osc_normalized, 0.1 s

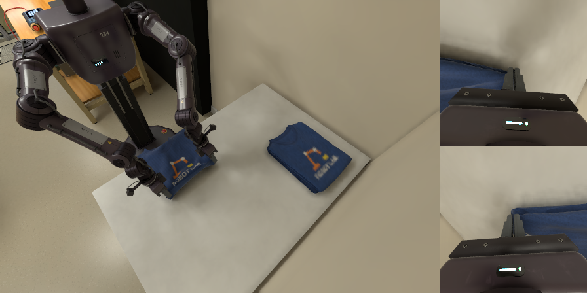R 691 -129 49, 40 19 -90, -91 0 -40, 3. L 688 140 48, 39 18 -90, 92 0 40, 2. Base. Camera 1080 -161 942, -41 35 -84, 66 76 0

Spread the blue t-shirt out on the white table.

[0.018, -0.002, -0.021, -0.005, -0.017, -0.001, 0.99, 0.026, 0.000, -0.014, 0.008, -0.007, 0.001, 1.00, 0.000, 0.000, 0.000]
